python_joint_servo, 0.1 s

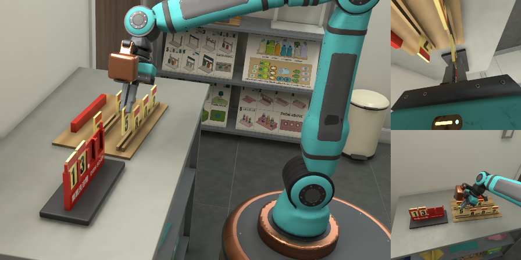R joints -16 -5 115 34 66 -90, 559 261 120, -3 52 -85, -100 -5 0, 5. Camera 107 1343 673, 21 -86 -46, -96 -28 8
arm.servo_j([-0.279, -0.091, 2.009, 0.588, 1.155, -1.563])
arm.gripper.move(0.005)

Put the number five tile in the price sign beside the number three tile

arm.servo_j([-0.316, -0.097, 1.914, 0.565, 1.228, -1.484])
arm.gripper.move(0.000)
